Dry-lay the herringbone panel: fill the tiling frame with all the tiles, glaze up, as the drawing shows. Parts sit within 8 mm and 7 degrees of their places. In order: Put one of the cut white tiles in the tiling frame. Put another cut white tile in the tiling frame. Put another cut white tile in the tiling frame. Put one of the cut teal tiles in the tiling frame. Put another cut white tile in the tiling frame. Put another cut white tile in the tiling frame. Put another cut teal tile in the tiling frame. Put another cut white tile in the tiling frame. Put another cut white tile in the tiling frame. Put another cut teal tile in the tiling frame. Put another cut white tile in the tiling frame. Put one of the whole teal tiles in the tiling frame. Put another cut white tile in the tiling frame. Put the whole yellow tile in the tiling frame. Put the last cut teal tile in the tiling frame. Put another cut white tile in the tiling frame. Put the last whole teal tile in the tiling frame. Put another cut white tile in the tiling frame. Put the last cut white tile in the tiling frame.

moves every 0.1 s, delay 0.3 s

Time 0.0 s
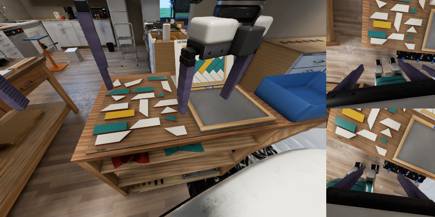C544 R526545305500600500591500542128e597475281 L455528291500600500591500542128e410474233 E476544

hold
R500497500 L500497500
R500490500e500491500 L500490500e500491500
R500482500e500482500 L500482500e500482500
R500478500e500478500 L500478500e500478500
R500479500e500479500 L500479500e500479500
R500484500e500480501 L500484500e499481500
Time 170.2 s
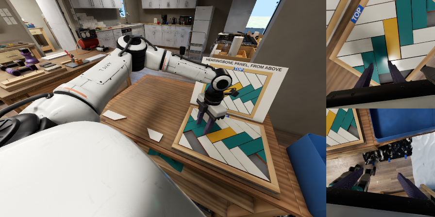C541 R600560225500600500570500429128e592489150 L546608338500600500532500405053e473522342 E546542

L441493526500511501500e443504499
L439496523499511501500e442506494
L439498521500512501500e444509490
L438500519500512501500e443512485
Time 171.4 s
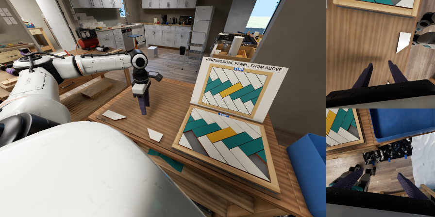C541 R600560225500600500570500429128e592489150 L471601362501600500483500401058e404534328 E546542

L446519500500510501500
L453523498500508501500
L466520499501506501500
L479514500501504501500
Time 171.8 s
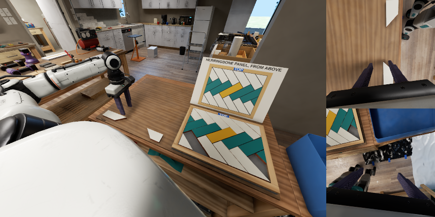C541 R600560225500600500570500429128e592489150 L441605364501600500465500406058e388546308 E546542

L490507499
L497502500
hold
hold
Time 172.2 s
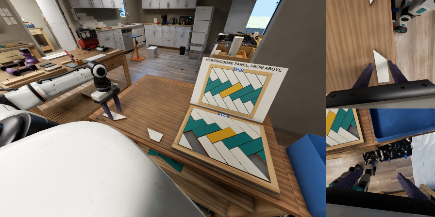C541 R600560225500600500570500429128e592489150 L428612363500600500458500409058e385548302 E546542

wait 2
L500503500
L500506500
L500507500
L500506500500501500460
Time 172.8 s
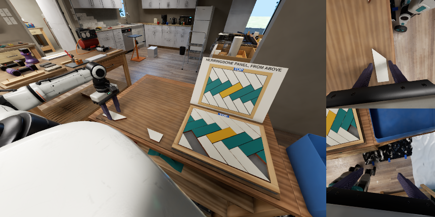C541 R600560225500600500570500429128e592489150 L427612363500600500458500409058e385548301 E546542

L500504500500501500460
L500502500500500500460
hold
L500500500500500500460
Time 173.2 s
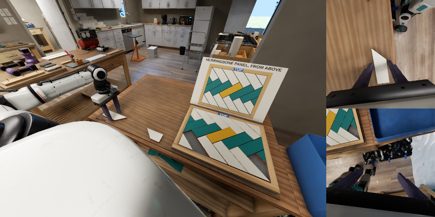C541 R600560225500600500570500429128e592489150 L427615363500600500457500410058e385548301 E546542

L500500500500500500490
L500498500500500500490
L500489500500500500490e500502500
L502478500e501502502
L509472501500501500500e504499508
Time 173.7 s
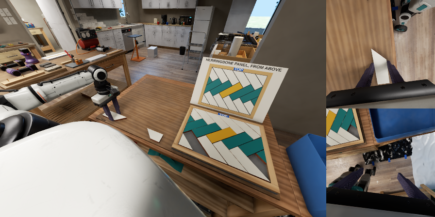C541 R600560225500600500570500429128e592489150 L427616363500600500457500410047e385548301 E546542

L518471503500503500500
L533476504500506500500
L546482505500509500500
L556489503500510500500
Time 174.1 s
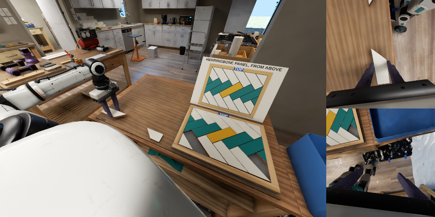C541 R600560225500600500570500429128e592489150 L429607363500600500457500410047e385548303 E546542

L562493500500511500500
L564496496500511500500
L564498493500511499500
L564500488500511499500
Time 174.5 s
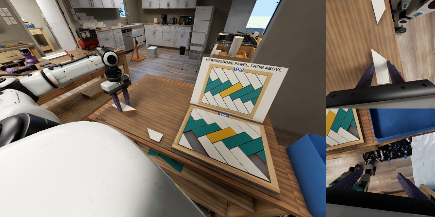C541 R600560225500600500570500429128e592489150 L447599365500600500446500416047e392541315 E546542

L563500484500511499500
L561500478500512499500e542481524
L559499474500512499500e546480521
L556498470500511499500e545483517
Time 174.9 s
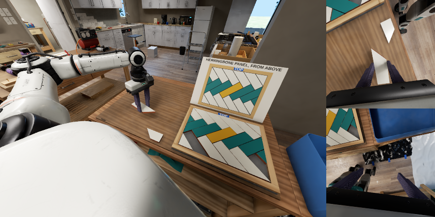C542 R600560225500600500570500429128e592489150 L475599362499600500433500426047e408532331 E546542

L554499465500511499500e547486514
L552500461500511499500e548489511
L549500457499512499500e550490507
L544504455499512499500e549491503
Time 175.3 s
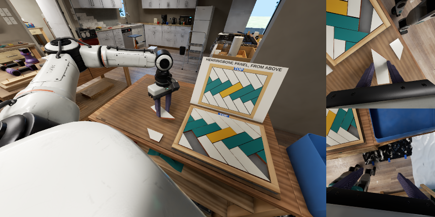C541 R600560225500600500570500429128e592489150 L501598351499600500421500439047e428524341 E546542

L540508455500511499500
L534514457500509500500
L527517463500508500500
L519515473500506499500
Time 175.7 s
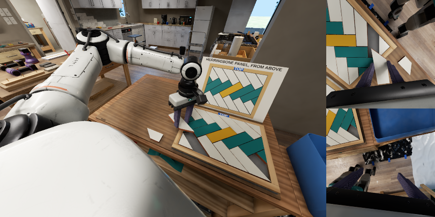C542 R600560225500600500570500429128e592489150 L523599333500600500411500454047e449519344 E546542

L512510483499504499500
L505505492
hold
hold
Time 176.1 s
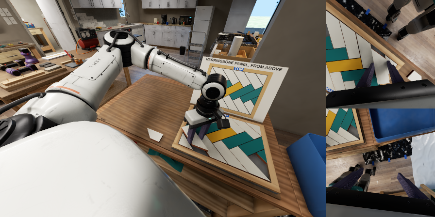C541 R600560225500600500570500429128e592489150 L535606317499600501406500465047e467520343 E546542

hold
L500502501
L500505502
L500507501
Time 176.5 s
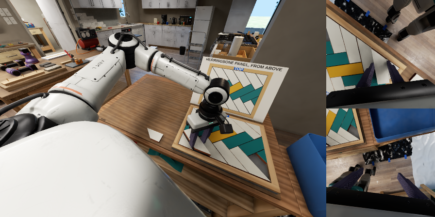C541 R600560225500600500570500429128e592489150 L536607315500600499406500466047e469521343 E546542

L500507501
L500505500
L500503500
hold
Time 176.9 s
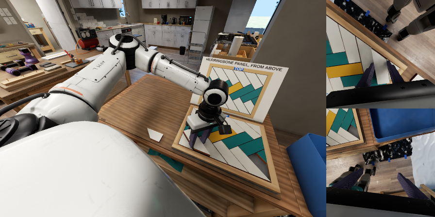C542 R600560225500600500570500429128e592489150 L536609316500600499406500466047e469522343 E546542

L500500500
hold
hold
L500500500501500500510
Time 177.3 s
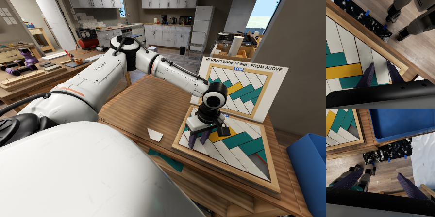C541 R600560225500600500570500429128e592489150 L536611316500600499406500466047e469523343 E546542

L500500500501500500506
L500500500500500500500
hold
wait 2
L496497501500498500500
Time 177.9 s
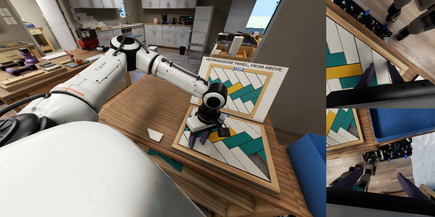C541 R600560225500600500570500429128e592489150 L536611316500600500406500466055e469523343 E546542

L489492503500495500500e489493501
L479489506500490500500e476491503
L467488510500484500500e462493504
L456489514500479500505e449498503
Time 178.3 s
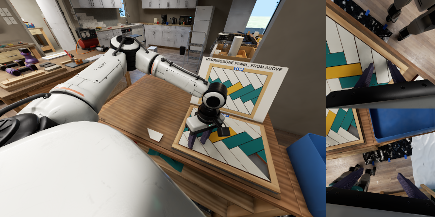C541 R600560225500600500570500429128e592489150 L536610316500600500406500465053e469523343 E546542

L449491516500476500500e442501499
L447497516500475501500e441506495
L447504516500475501500e440512491
L451511515500477501500e446515488
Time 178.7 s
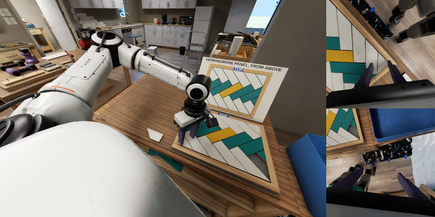C541 R600560225500600500570500429128e592489150 L522606320501600500417501445053e453520345 E546542

L456516513500480501500
L466516510500484501500
L477512507500489501500
L488507504500494501500
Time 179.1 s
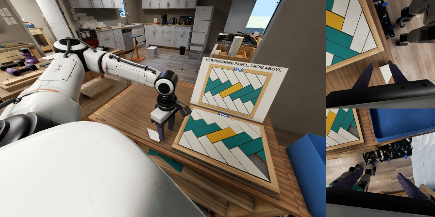C541 R600560225500600500570500429128e592489150 L500607327501600500442501418058e427525341 E546542

L495503501
L499501500
hold
hold
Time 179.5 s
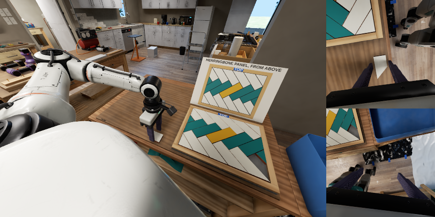C541 R600560225500600500570500429128e592489150 L489613330500600500458500409058e415530336 E546542

hold
L500502500
L500505501
L500507501
L500506500500500500460
L500504500500500500460
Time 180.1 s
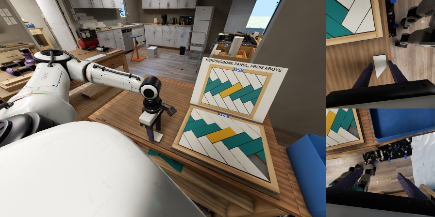C541 R600560225500600500570500429128e592489150 L489613330500600500458500409058e415531336 E546542

L501502500500500500460
L501500500
L500500500500500500490
L500500500500500500490
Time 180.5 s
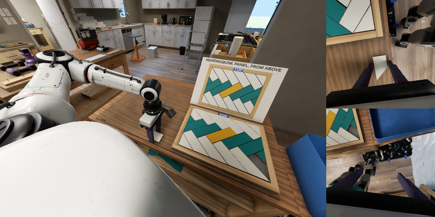C541 R600560225500600500570500429128e592489150 L489616330500600500458500409058e416531336 E546542

L500498500500500500490
L500489500
L501479500500499500500
L508474497500495500500
L517473494500489500500
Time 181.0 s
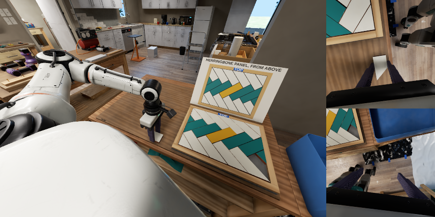C541 R600560225500600500570500429128e592489150 L489616330500600500458500409047e416531336 E546542

L531477490500481500500e534480513
L544482487500473500500
L554488484500466500500
L559494481500463500500
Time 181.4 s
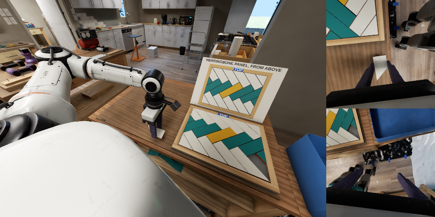C541 R600560225500600500570500429128e592489150 L492605329500600500465500406047e418528337 E546542

L561498480500461499500
L562499480500461499500e567488498
L562500480500461499500e566489491
L562500481500460499500e562494486
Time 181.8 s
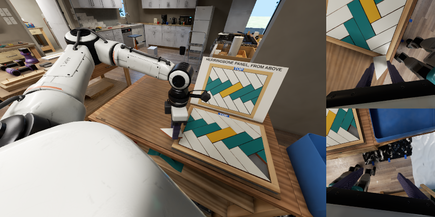C541 R600560225500600500570500429128e592489150 L514599322499600500512501401047e444518343 E546542

L562501481500460498500e559497481
L562500481500461498500
L562500481500461499500
L562501482500461499500
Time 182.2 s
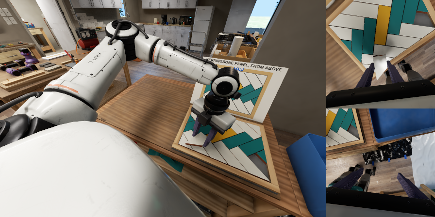C541 R600560225500600500570500429128e592489150 L541599314499600500565501424047e474514340 E546542

L562505483501461499500
L559509483501463499500e548513458
L553514485501467498500e541516458
L545516488501471498500
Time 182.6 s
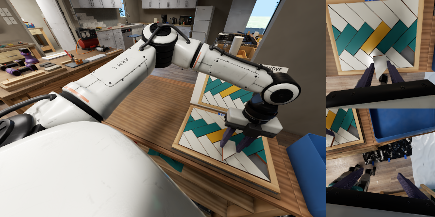C541 R600560225500600500570500429128e592489150 L568599305499600500596501473047e499515328 E546542

L532515492500479499500
L520511497500487499500
L510506501501494499500
L503502502501498499500
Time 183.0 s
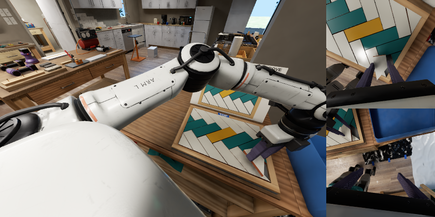C541 R600560225500600500570500429128e592489150 L591604298499600500597501522047e518523310 E546542

hold
hold
hold
hold
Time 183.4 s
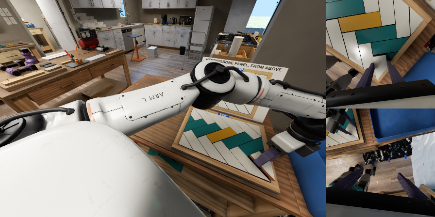C541 R600560225500600500570500429128e592489150 L596607297500600500594500534047e522528303 E546542

L500502500
L500505500
hold
L500503500
L500504500
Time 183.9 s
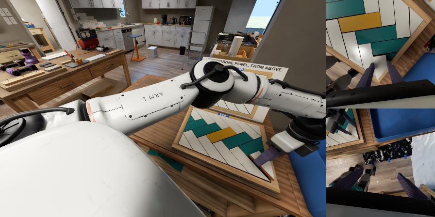C541 R600560225500600500570500429128e592489150 L596607297500600500594500534047e522528304 E546542

L500505500
L500505500
L500504500
hold
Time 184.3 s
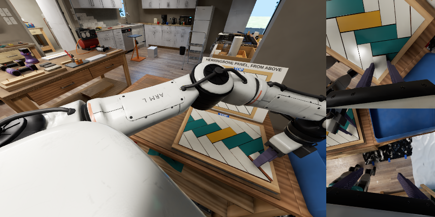C541 R600560225500600500570500429128e592489150 L596610297500600500594500534047e522529303 E546542

hold
hold
L500500500500500500510
L500500500500500500507
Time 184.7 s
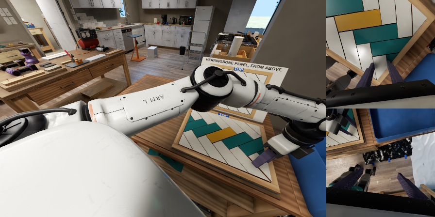C541 R600560225500600500570500429128e592489150 L596611297500600500594500534047e523530303 E546542

hold
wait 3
L500496500
L500489500
L496481501500499500500
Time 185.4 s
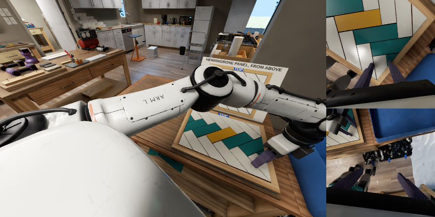C541 R600560225500600500570500429128e592489150 L596611297500600500594500534054e523530303 E546542

L489475502500497500500
L480470504500493500521e482471522
L468467507500490500500e475464528
L458466509499487501500e465463532
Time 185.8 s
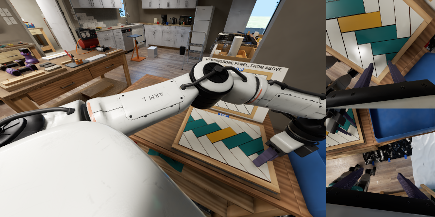C541 R600560225500600500570500429128e592489150 L596607297500600500594500535054e522527305 E546542

L451465510499485501500
L449464510499484501500
L449463510499483501500
L453468509500484501500
